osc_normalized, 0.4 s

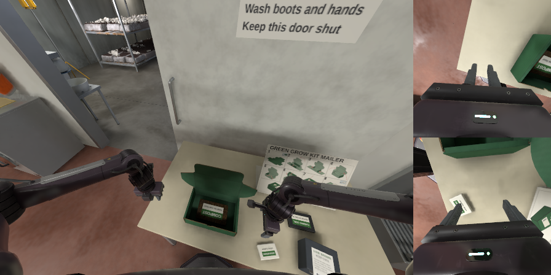R 306 -255 114, 0 0 -100, 97 -23 0, 96. L 403 247 142, 0 0 -100, 0 -100 0, 24. Base. Head 0 45. Camera 137 0 819, 71 0 -71, 0 -100 0

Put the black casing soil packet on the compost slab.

[0.073, -0.606, -0.140, 0.002, -0.001, 0.014, -0.74, 0.000, -0.002, 0.000, 0.000, 0.000, 0.000, 0.56, 0.000, 0.000, 0.000, 0.000, 0.000]
